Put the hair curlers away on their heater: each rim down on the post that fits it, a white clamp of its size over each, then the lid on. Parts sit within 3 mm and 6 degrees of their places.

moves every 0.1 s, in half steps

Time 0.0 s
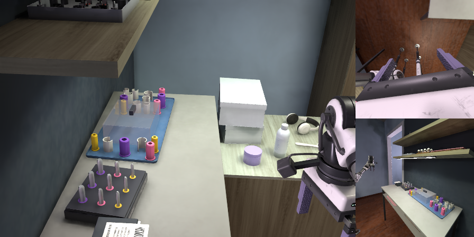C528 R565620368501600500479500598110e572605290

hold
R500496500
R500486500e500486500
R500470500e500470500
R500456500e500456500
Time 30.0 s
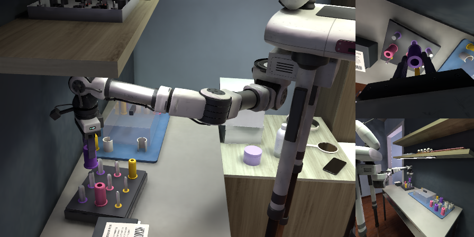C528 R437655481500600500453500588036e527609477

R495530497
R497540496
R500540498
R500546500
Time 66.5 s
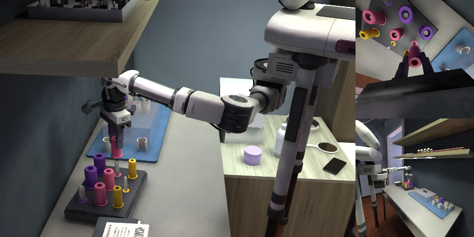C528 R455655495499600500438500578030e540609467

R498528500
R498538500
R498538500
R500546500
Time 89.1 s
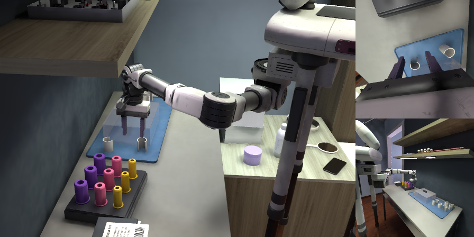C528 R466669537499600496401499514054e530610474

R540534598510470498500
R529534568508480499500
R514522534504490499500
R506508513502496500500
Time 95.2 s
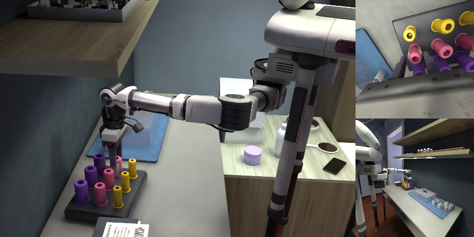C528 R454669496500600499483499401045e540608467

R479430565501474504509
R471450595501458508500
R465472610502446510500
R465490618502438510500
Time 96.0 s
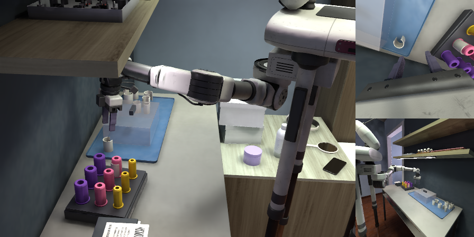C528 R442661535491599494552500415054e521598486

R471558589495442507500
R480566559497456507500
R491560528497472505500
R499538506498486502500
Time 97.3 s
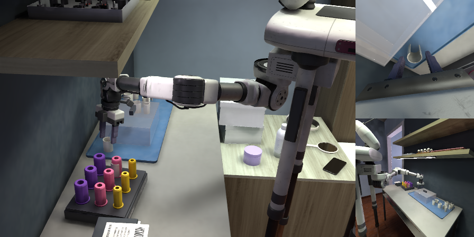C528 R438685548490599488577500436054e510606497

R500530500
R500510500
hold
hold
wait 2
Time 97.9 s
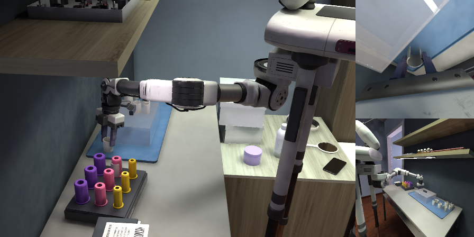C528 R438687548490599488577500436038e509608497

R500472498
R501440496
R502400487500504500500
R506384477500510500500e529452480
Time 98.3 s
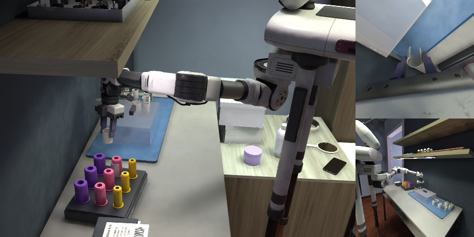C528 R438677547490599488576500435038e511603496

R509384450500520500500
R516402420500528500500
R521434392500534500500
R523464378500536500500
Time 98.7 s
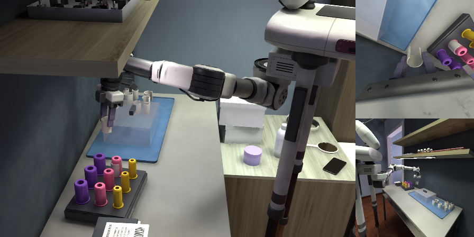C528 R441656530487599491561501421038e522595487

R525488369498540498500
R525498367498540498500
R525502367500540500500
R525500367500540500500
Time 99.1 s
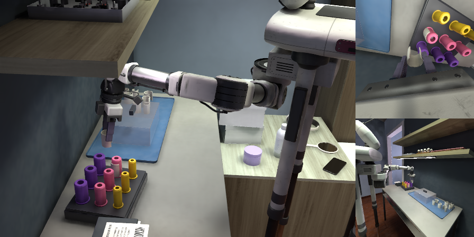C528 R446655504485599495537501407038e536597473

R527502367498536500500
R525506371498532500500
R519514395500524500500
R515518424500518498500
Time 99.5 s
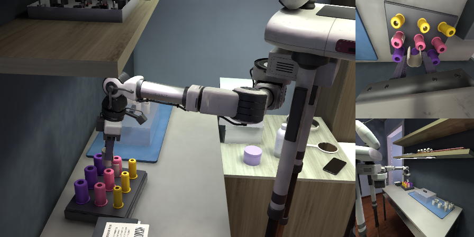C528 R451657481484599498517501402038e548602465

R507514462
hold
hold
R500500500
hold
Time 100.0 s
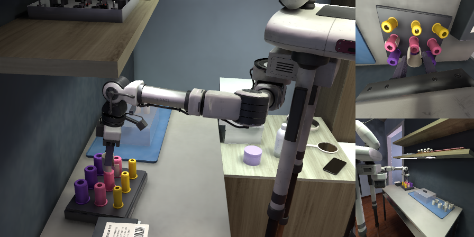C528 R451658477484599498515500401038e550603464

R500502500500502502500
R498506500500504502500
R496514501
R496524501
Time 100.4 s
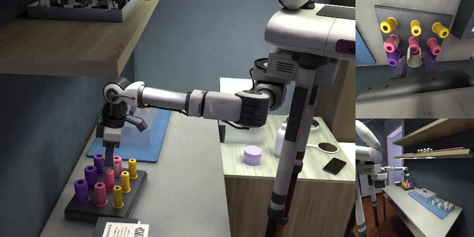C528 R451659477484599498513500401038e550604463

R498536500
R500550500
R502560500
R500564500
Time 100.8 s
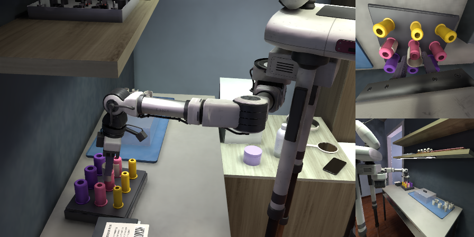C528 R451667477484599498513500401038e549608463

R500554500500500500510
R500534500500500500507
hold
R500502500
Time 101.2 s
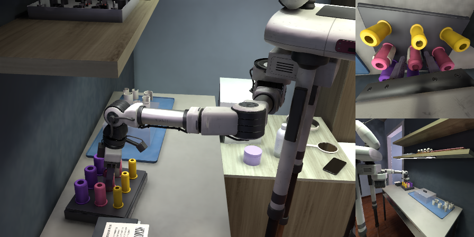C528 R451676478484599498513500401045e549612462

R500500500
hold
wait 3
R500470500
R501442506500500500515
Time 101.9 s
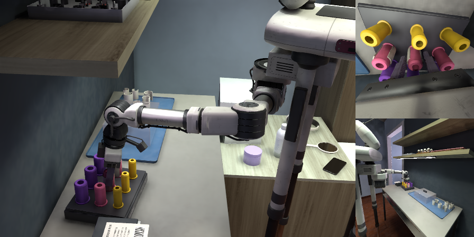C528 R451675478484599498513500401045e549611462

R501420528
R503424558
R503446597498500500500
R506476621498498502500
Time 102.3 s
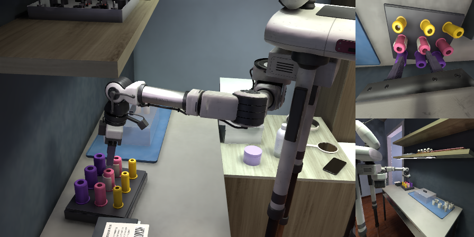C528 R451660488483599497513500401060e548603465

R507496637
R505500637501498504500
R505500637
R504500635501498504500e448490536
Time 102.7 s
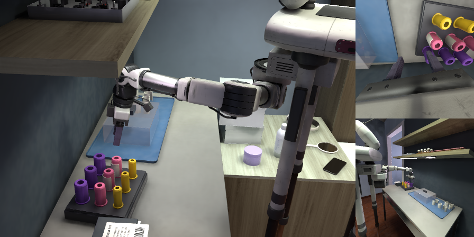C528 R453660515481598497515499401060e541598470

R507500637
R507500637501498504500
R507498637501496504500
R505500637501496504500e430506560
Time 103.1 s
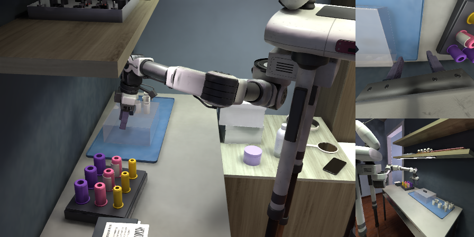C528 R454660542479598496517500401060e529596480

R505500637501498504500e424522565
R504500635501498504500e428518572
R504498635
R507500637501496504500
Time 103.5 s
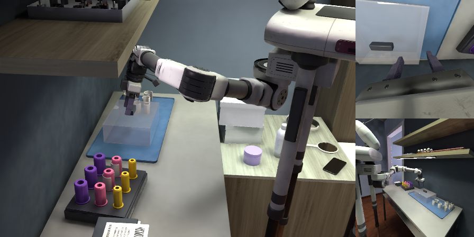C528 R455660570477597496519500402060e514598494

R507500637
R506500635499498504500
R504498635499498504500
R505500637501498504500
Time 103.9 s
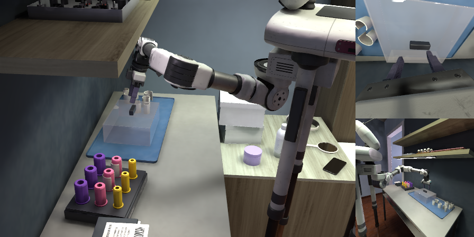C528 R456660597475597494521499402060e504597516

R507502637501498504500
R506512633501498504500
R506534625501498504500
R504558609
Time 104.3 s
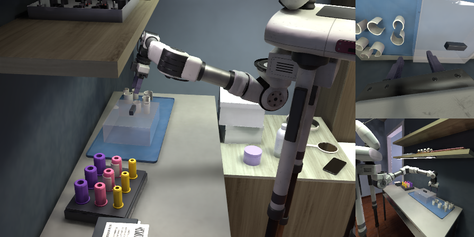C528 R457662623473596493522500403060e498599541

R501568575500498502500
R501564538
R500542510
hold
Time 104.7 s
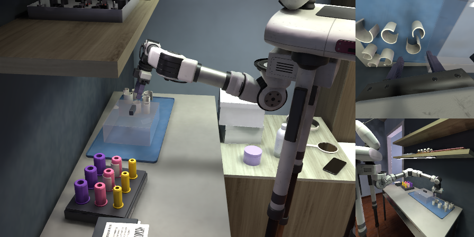C528 R458674634472596493523499403060e497606551

hold
hold
R498512500500504500500
R496528501500506500500
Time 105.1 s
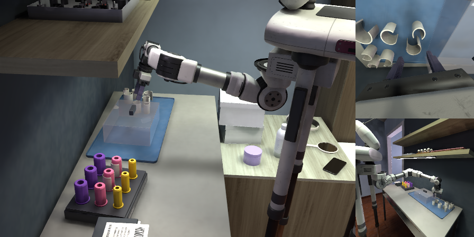C528 R457676634472596493522500402060e497606551

R496552501
R498562502500502500475
R500552500
R500528500
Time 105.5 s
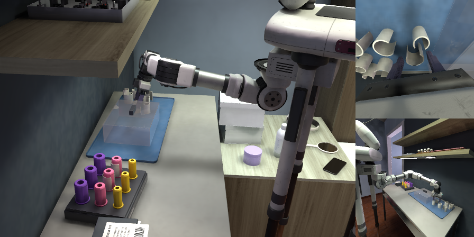C528 R457686634472596494520500402060e496612551

R500510500
R500504500
hold
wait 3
R500474500
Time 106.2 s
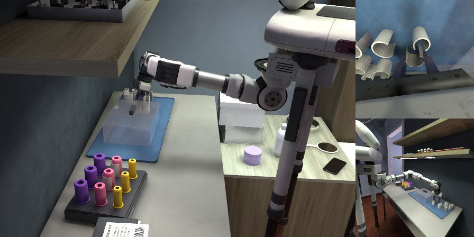C528 R457687634472596494520500402043e495612552

R500442498
R498404490
R498386476500502500500
R495386452500504500500
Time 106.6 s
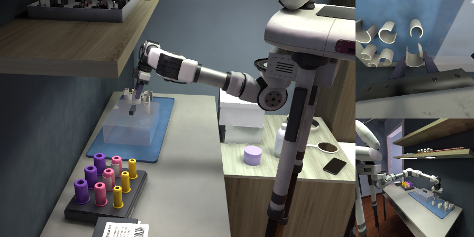C528 R457671632471596494520500402043e497604548

R491400426500506500500
R486432401500506500500e515468406
R483460383500506500500
R481486373498506500500
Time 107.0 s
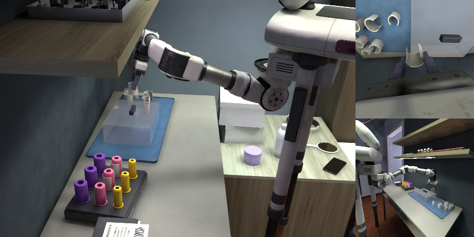C528 R454656614471596496516501401043e500596531

R481494371498508500500
R481500371498508498500
R481500371500510498500
R481502371500510498500
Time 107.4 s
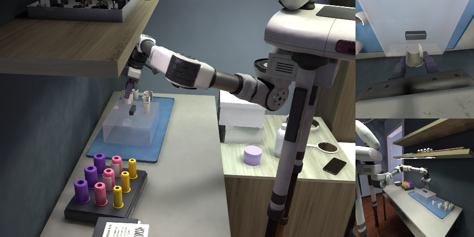C528 R451655588471596497510500400043e507596509

R481500371500510500500
R481502371500508500500
R483500371498508500500
R483500371498510500500
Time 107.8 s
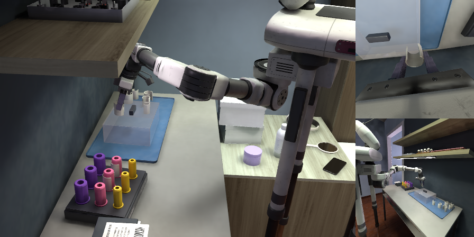C528 R447655566471596499504500400043e518598490

R481500371500510500500
R481502371500510498500
R481500371500510498500
R481500371498510500500
